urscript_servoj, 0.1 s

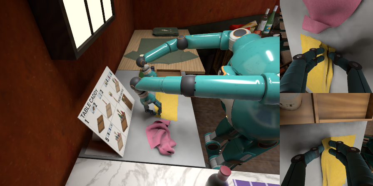R joints 85 43 -81 56 105 -98 -151, 491 -234 22, -48 1 -88, -88 0 48, 10, tips 0 -15 145, 12 13 146, -12 13 146. L joints 99 10 -106 28 -48 93 32, 492 15 23, -47 0 -88, 88 -1 -47, 10, tips 0 15 145, 12 -13 146, -12 -12 146. Torso joints 463. Base. Camera 484 718 711, 11 -78 -61, -99 -11 -4
servoj([1.4794, 0.7582, -1.4062, 0.9807, 1.8348, -1.7068, -2.6294]) # right
rq_move(234) # right
set_thumb([0.000, -0.015, 0.145]) # right
set_index([0.012, 0.013, 0.146]) # right
set_middle([-0.012, 0.013, 0.146]) # right
servoj([1.7308, 0.1717, -1.8541, 0.4967, -0.8347, 1.6184, 0.5651]) # left
rq_move(234) # left
set_thumb([0.000, 0.015, 0.145]) # left
set_index([0.012, -0.013, 0.146]) # left
set_middle([-0.012, -0.012, 0.146]) # left
set_torso([0.463])
set_base([0.000, 0.000, 0.0000])

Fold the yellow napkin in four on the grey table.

servoj([1.4764, 0.7772, -1.4018, 1.0205, 1.8248, -1.6830, -2.6108]) # right
rq_move(211) # right
set_thumb([0.000, -0.020, 0.145]) # right
set_index([0.012, 0.019, 0.147]) # right
set_middle([-0.012, 0.018, 0.146]) # right
servoj([1.7431, 0.2070, -1.8525, 0.5722, -0.8391, 1.5764, 0.5918]) # left
rq_move(213) # left
set_thumb([0.000, 0.019, 0.145]) # left
set_index([0.012, -0.018, 0.147]) # left
set_middle([-0.012, -0.018, 0.146]) # left
